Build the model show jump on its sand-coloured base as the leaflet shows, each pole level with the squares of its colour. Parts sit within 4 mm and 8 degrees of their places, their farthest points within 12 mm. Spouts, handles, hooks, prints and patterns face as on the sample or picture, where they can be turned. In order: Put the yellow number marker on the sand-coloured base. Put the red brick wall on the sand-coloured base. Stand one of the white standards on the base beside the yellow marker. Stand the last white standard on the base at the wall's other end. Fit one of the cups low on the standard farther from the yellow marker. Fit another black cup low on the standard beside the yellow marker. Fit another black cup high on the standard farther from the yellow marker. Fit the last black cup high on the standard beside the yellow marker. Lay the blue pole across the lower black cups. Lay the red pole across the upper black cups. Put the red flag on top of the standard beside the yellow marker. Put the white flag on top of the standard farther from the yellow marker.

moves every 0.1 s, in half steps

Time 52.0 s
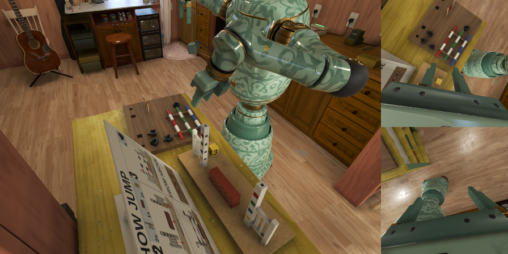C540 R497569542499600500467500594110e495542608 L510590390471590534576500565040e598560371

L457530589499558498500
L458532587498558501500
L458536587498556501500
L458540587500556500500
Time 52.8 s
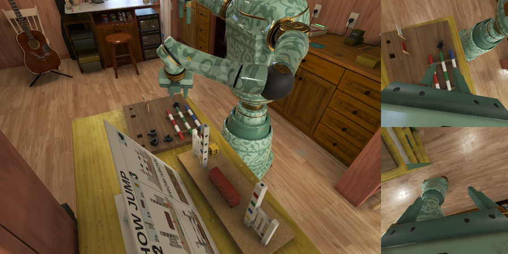C540 R497569542499600500467500594110e495542608 L492609426504590543599501490040e560568379

L464560574498536501500
L471560564501530502500
L483552548501518502500
L492538532501508502500
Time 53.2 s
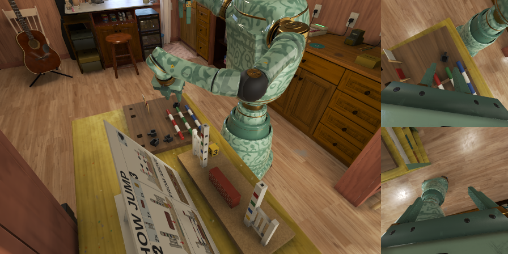C540 R496569542499600500467500594110e495542608 L487619438512590541596501472040e548575388

L497520514
hold
hold
hold
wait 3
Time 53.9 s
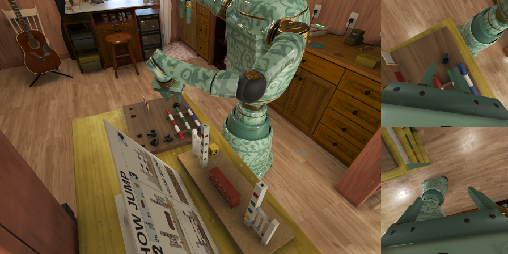C540 R497569542499600500467500594110e495542608 L486622440511590541596501471040e547577389

L506512508499500498500
L509528516
L509540522499500498500e498514505
L507540521e498516505
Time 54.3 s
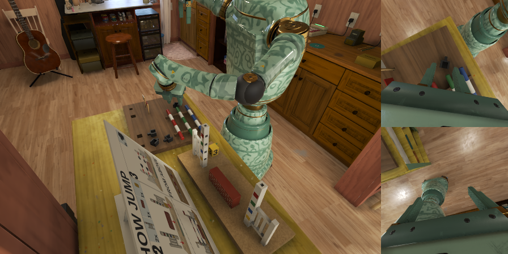C540 R497569542499600500467500594110e495542609 L488628443513590541596500471040e547579389

L505532517
L505524511
L503512507
L503504501
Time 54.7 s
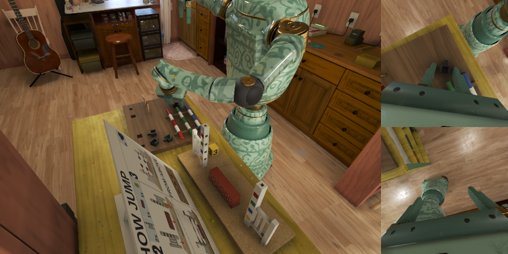C540 R497569542499600500467500594110e495542608 L488633445513590541596500471040e546582390

hold
L500498500500500500460
hold
hold
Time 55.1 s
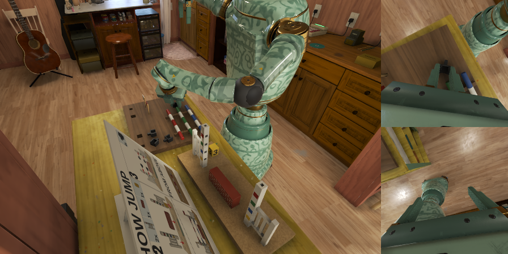C540 R497569542499600500467500594110e495542608 L488633445513590541596500471023e546582390

L502500499
hold
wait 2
L500482500500496500500
L502462499500492500500
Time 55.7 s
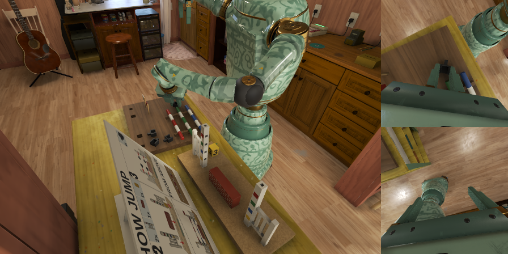C540 R497569542499600500467500594110e495542608 L488632445512590541596500472023e547581390

L504444490500484500500
L510438476500474500500
L515436453500460500500
L522436434500450500500
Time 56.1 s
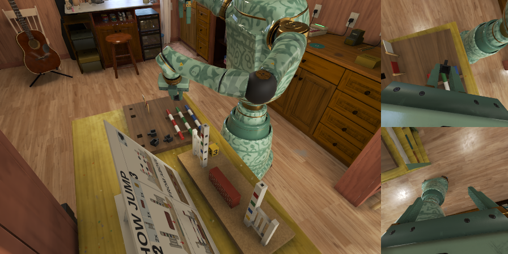C540 R496569542499600500467500594110e495542608 L490618438502591542600500496023e553574384

L527440426500444500500
L527446424500440500500
L526450422502436499500
L524454423502436499500
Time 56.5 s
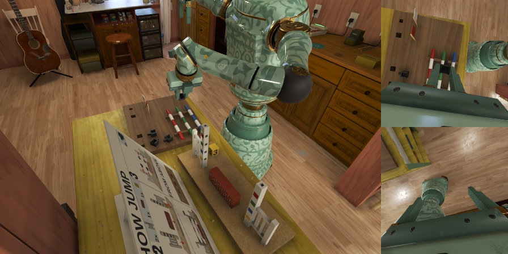C540 R497569542499600500467500594110e495542608 L495608424485590540594500534023e570568375

L523454425500434500500
L523456425499432498500
L523460425499432498500
L523462425500432500500
